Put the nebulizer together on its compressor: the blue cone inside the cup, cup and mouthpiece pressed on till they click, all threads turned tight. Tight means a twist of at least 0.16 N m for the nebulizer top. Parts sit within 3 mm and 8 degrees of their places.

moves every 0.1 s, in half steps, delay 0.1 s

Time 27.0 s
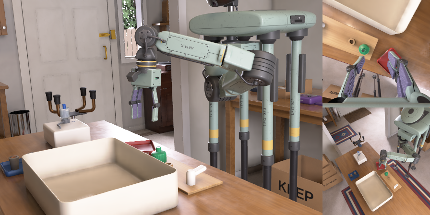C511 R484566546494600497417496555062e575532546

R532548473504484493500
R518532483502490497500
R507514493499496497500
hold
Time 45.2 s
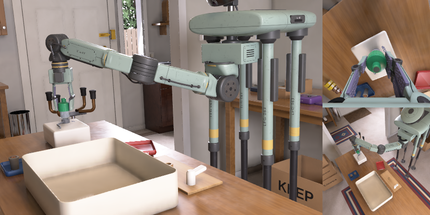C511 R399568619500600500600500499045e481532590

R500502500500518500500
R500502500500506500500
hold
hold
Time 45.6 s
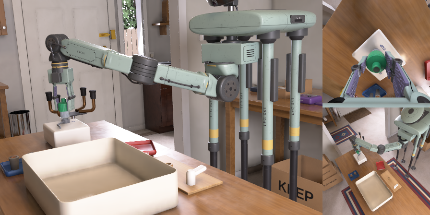C511 R399568619500600500598500480045e481532590

R500502500500502500516
hold
hold
hold
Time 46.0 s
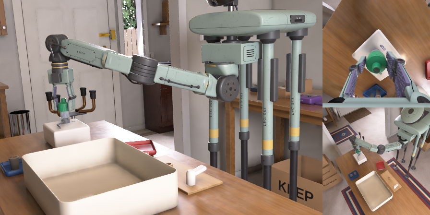C511 R399568619500600500598500480057e481532590

hold
hold
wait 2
R500472500499490502500
R501444498500480504500
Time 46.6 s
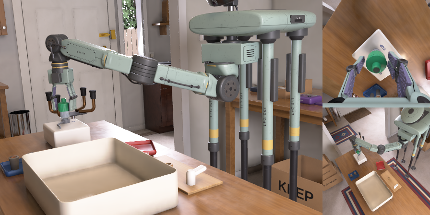C511 R399567619500600500598500481062e481532590

R506426494498472506500
R514424485497468508479
R534450462500466507500
R556482438504464509500
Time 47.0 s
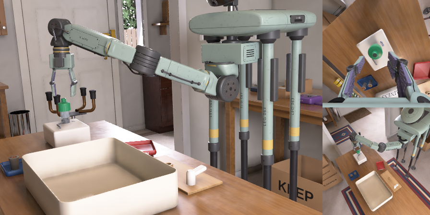C511 R402552617495600498600505502059e483525591

R567502424505464510500e574508395
R571506422506466509500
R572508420506466509500
R572508420506464509500
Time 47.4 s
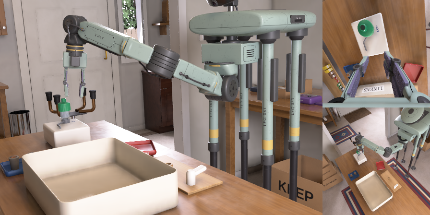C511 R418552598486599499594513533041e504525566

R572508420506464509500
R572506420506464509500
R572506420505466508500
R571506422505466508500
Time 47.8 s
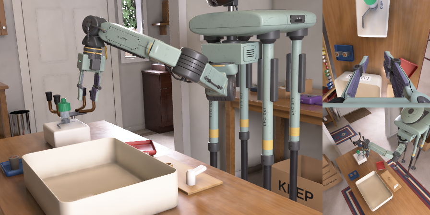C511 R432553583480598499582518554041e520527555

R570506419506464509500
R569506421506466509500
R572506420505464508500e593524476
R570506424505466508500
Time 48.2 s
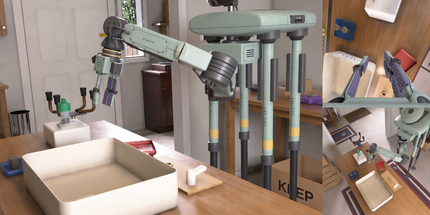C511 R450555563472596496560521577041e547532545

R570506424505466508500
R569506421506466509500
R569506421506466509500
R571506422505466508500
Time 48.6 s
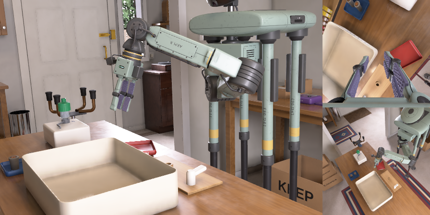C511 R466556546467594492536520591041e567538544

R571506422504464509500
R571506422504464509500
R572506420505464508500
R571506422506466509500e558526513
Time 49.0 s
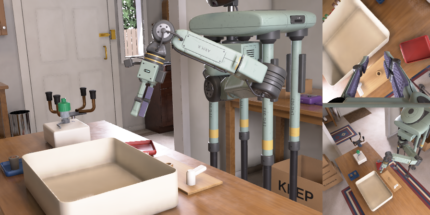C511 R481557529463592486509518598041e584543546

R572506420505464510500e559528516
R568508422504466509500e549520517
R567514424505466508500e546522517
R564522429505466508500e540524516
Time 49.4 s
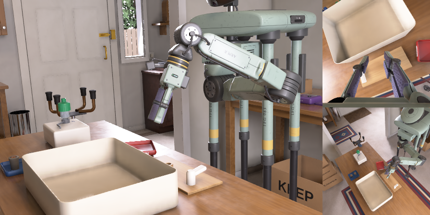C511 R497559511461590480481514597041e595548550

R561532434505466510500
R555544440506466513500
R549556446508468514500
R541560455509472513500
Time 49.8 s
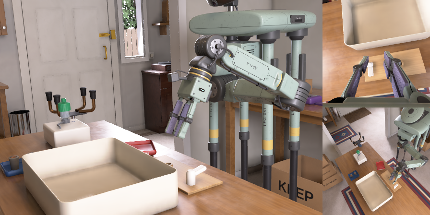C511 R509569497458587474456506590041e604557554

R528550468508480510500
R516534482503488507500
R507516493501494503500
hold
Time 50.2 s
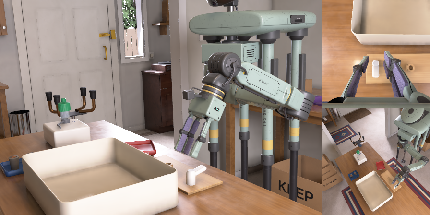C511 R514577493456586473447500585041e607563556

hold
R500500500
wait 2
R500516500
R499534502
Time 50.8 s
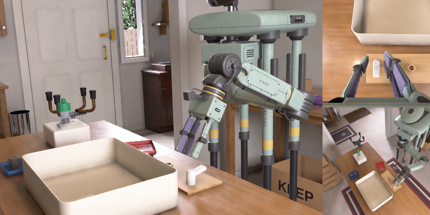C511 R514577492456586473447500585041e607564556

R499544502
R500546500
R500546500
R500544500
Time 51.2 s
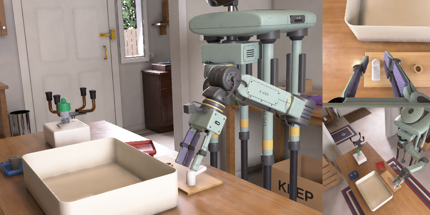C511 R513587493456586473447500585041e608569557

R502536501
R502524501
R500512500
hold
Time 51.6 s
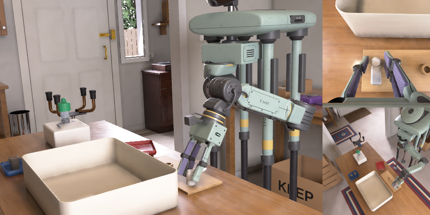C511 R514594493456586473447500585041e609574558

hold
R500500500
R500500500500498500475
hold
R500500500500500500500
hold
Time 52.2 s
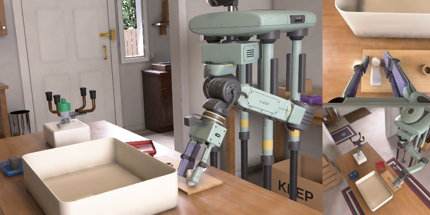C511 R514594493457586472446500584035e609574558

hold
hold
hold
hold
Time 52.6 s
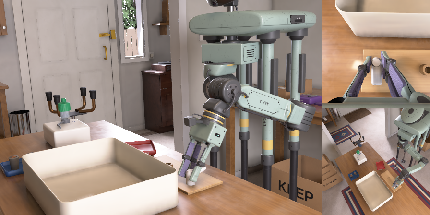C511 R514594493457586473446500584024e609574558

hold
hold
R500472500
R497444505
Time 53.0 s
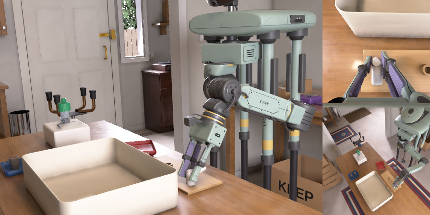C511 R514594493457586473446500584024e609574558

R479430525
R460436548
R444448566
R437462576501502498500e474478481
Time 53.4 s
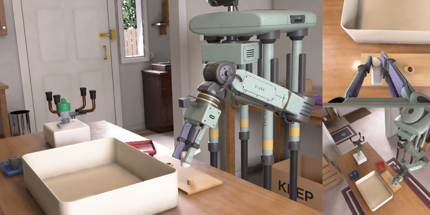C511 R509580498457586472446500584024e607565556

R435470580
R435472577
R432470580
R432472580
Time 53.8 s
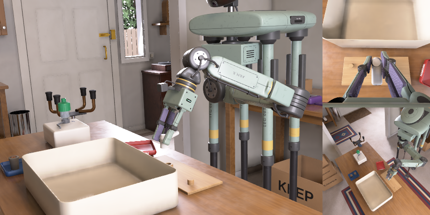C511 R495573515457586473447500585024e600559552

R435472580
R436472578503502499500
R435470577
R434472579
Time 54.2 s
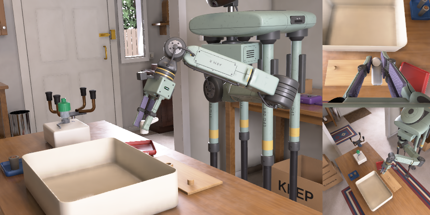C511 R480566533458587473447500585024e589550547

R434472581500502500500
R434470581
R432470580e413456495
R435470577
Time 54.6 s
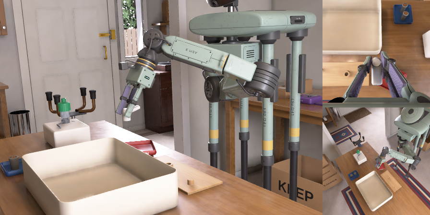C511 R466560551458587474448500585024e573539544

R436470578
R435472580501502498500
R432472580
R434474579
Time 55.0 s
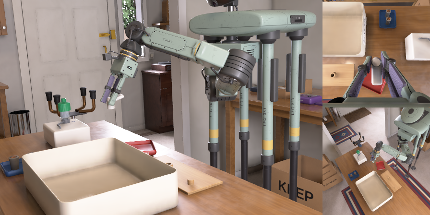C511 R451553569458587474448500585024e553528546

R435476580
R433480583e401488529
R430482584502502501500e393506531
R432488580e403496540
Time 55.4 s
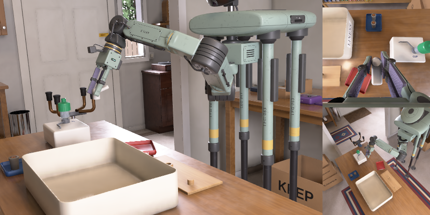C511 R436548587459588475448500586024e532521553

R431490582e412482553
R434492581e420480558
R436496578500502500500
R440498573
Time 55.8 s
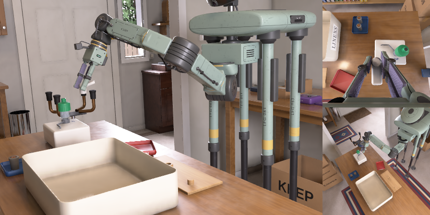C511 R421546605459588475449500586024e512519564

R450500561e442504546
R461500546e447524535
R474502531e462524523
R485502516
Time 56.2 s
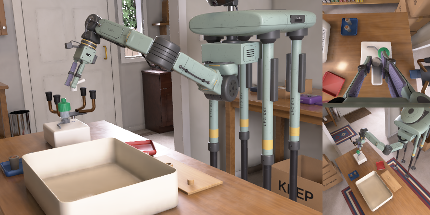C511 R410545619459588476449500586024e498519575

R493500507
hold
hold
hold
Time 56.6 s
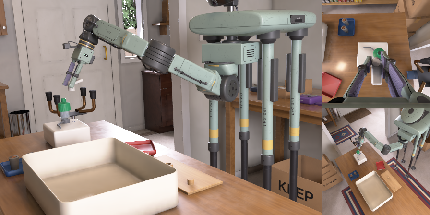C511 R408546621459588476449500586024e495520577

hold
R479504496
R459510490
R459516490
R471518493502500501500
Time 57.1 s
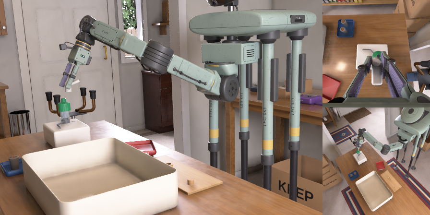C511 R403547620459588476449500586024e493521579

R486518496
R496522500
R500526500
R500526500
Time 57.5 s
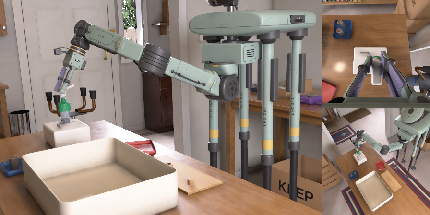C511 R399552619459588477449499586024e492524579

R500522500
R499526497
R499522497
hold
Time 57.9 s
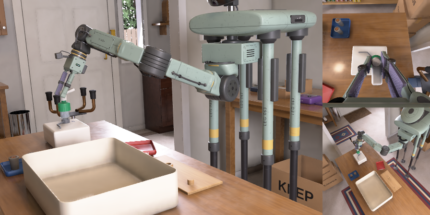C511 R399555619458588477449499586024e492526578

hold
R499522497
R499528497
R499534497
R499538497
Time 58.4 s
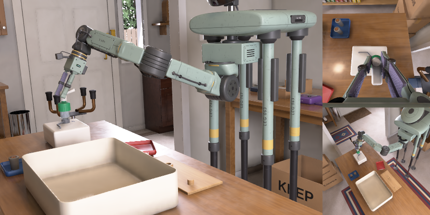C511 R400555619457587476449498586024e492526577

R498538496
hold
R499524497
R499516497
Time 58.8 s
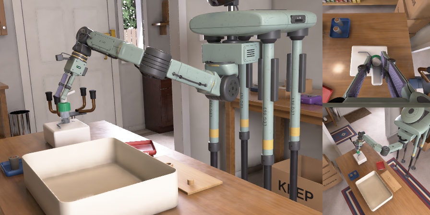C511 R399556619457587476449498586024e492526577

R499508497
R499504497
R499502497
hold
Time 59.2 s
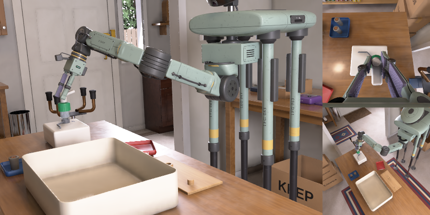C511 R399556619458588477449499586024e492526577

hold
R501502498499500497516
hold
hold
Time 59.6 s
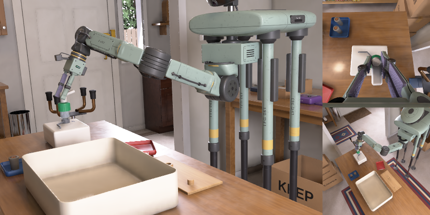C511 R399556619459588477450499586025e492526578

hold
hold
hold
R502486501
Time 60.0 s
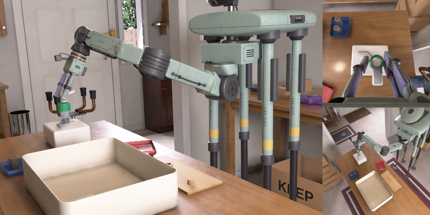C511 R399557619459588477449500586040e492526578

R505460503
R515432507
R530414509
R547416508499500502530
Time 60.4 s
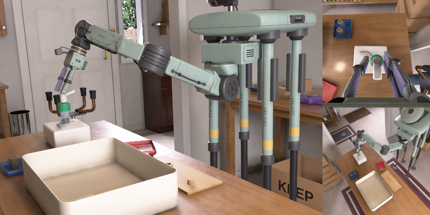C511 R402546620459588477449500586040e494519580

R566436509
R565454506e530480483
R548472502501500498500
R525488502
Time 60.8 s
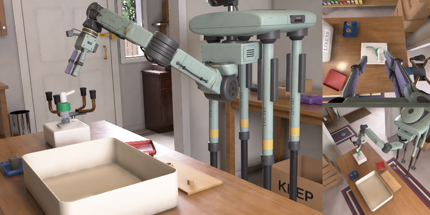C511 R415532622458588476450499586056e500514577

R510496499
hold
hold
hold
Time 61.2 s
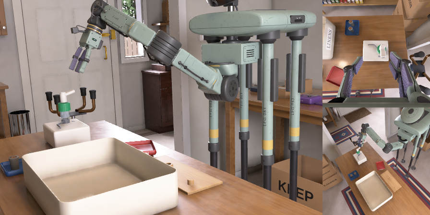C511 R417531621459588477450499586070e500514577

hold
hold
hold
hold
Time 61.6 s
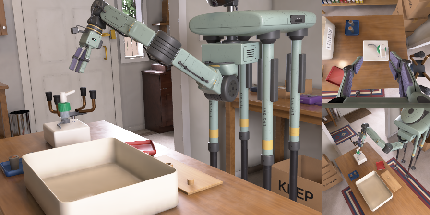C511 R417531621459588477450499586070e500514577

hold
hold
hold
hold
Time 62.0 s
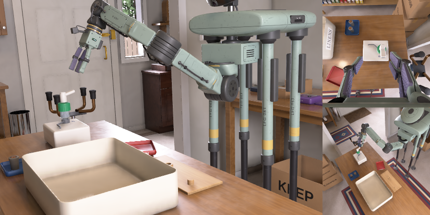C511 R417531621459588477450499586070e500514577

done
